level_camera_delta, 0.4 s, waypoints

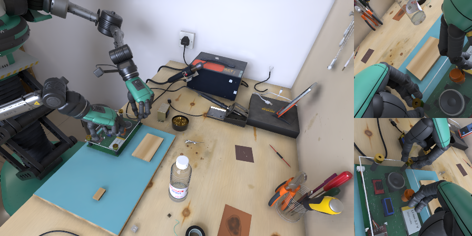R -194 497 492, 1 100 -1, 89 0 46, 50, tips 15 14 124, 24 80 125, 7 79 125, -10 40 66, -21 39 59. L -105 495 598, -1 100 0, -73 -1 68, 8, tips 16 -34 124, 24 -59 126, 6 -55 125, -10 -40 62, -21 -40 56. Base. Camera 558, 5 64 77, 100 -7 0

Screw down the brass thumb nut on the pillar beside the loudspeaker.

R499508499500500501502t500499501i499500500m500500500r500500500l500500500 L502499499499588499492t499485495i498510496m500507497r500500496l500500497 B500500500
